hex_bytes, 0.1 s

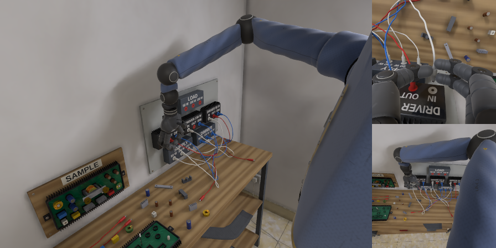R -93 523 932, -3 99 12, -64 7 -77, 3, tips 0 -13 160, 15 9 161, -15 14 161. Base. Camera 750, -2 40 92, 100 6 0

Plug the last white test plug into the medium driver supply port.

7BB8028217FD80480CFF980080D7F48008008008007F37F3800800800
